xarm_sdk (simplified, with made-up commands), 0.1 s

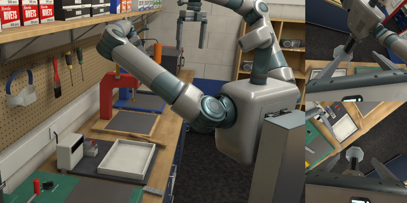R 442 21 1565, 0 0 -100, 0 -100 0, 128. L 469 209 1459, -69 -21 -69, -66 57 49, 128. Camera -625 971 1782, 77 -54 -33, -56 -83 6
right.set_servo_cartesian([441.6, 20.6, 1565.0, 179.9, 0.1, 0.1])
right.set_gripper_position(850)
left.set_servo_cartesian([468.9, 208.6, 1458.7, 144.5, -32.1, -110.0])
left.set_gripper_position(850)

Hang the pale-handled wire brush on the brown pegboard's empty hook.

right.set_servo_cartesian([442.0, 20.2, 1564.9, 180.0, 0.0, 0.1])
left.set_servo_cartesian([516.0, 191.7, 1397.7, 137.0, -32.9, -97.2])
